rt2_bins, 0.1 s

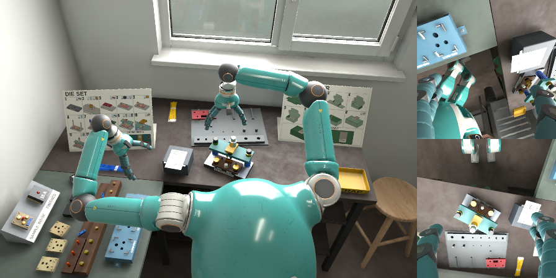R 439 21 1103, 0 0 -100, 0 100 0, 126, tips 0 -75 146, 12 74 147, -12 74 147. L 410 368 954, -5 -48 -87, 84 -50 23, 126, tips 0 75 145, 12 -74 147, -12 -74 147. Base. Camera -542 209 1979, 71 -9 -69, -12 -99 1

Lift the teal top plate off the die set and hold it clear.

0 128 128 128 128 128 128 0 128 128 128 128 128 128 128 128 128 135 115 126 127 133 127 0 128 128 128 128 128 128 128 128 128 128 128 128
